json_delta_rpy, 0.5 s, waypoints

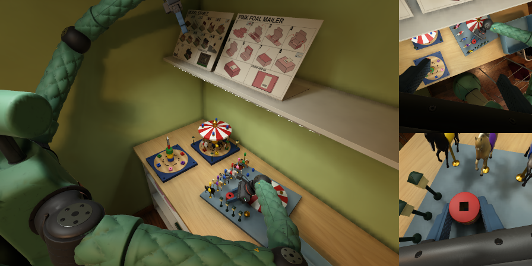R 706 -323 37, -33 64 -69, 89 46 0, 43. L 740 -32 834, 12 -33 -94, -71 -69 15, 110. Base. Camera 88 -685 968, 60 55 -58, 66 -75 -4

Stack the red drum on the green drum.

{"right": {"position": {"x": -0.2, "y": -0.3, "z": 28.4}, "rotation": {"roll": 0.1, "pitch": 0.0, "yaw": -0.1}, "grip": 0.30}, "left": {"position": {"x": -0.3, "y": -0.4, "z": 0.1}, "rotation": {"roll": 0.2, "pitch": 0.1, "yaw": 0.3}}}
